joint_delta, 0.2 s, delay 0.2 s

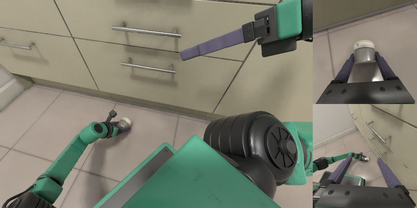R joints 119 134 -52 133 -49 93 14, 232 -280 543, 76 26 -59, 12 -96 -26, 80. L joints 49 -1 -84 34 -85 31 -55, 486 -153 28, 20 -58 -79, -94 -34 0, 61. Torso joints 71. Camera 106 -51 695, 44 -40 -80, -67 -74 0

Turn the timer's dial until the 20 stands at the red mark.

R500500500500500500500500 L531543477585469506582490
